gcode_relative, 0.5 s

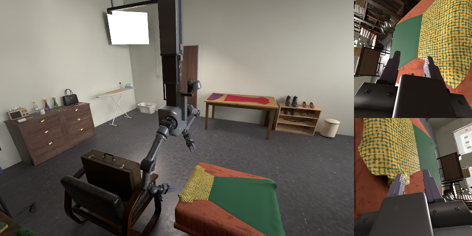R 118 -303 171, 67 67 -31, 42 -1 91, 40. L 132 210 289, 64 -67 -38, -50 1 -87, 50. Base. Camera 616 -1323 1314, -38 85 -37, 92 40 -2

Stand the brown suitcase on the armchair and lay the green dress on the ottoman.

T1 G91 G1 X1.6 Y-3.3 Z-74.4 A-0.1 B-1.2 C0.1 S39.9
T2 G91 G1 X0.3 Y-0.3 Z0.0
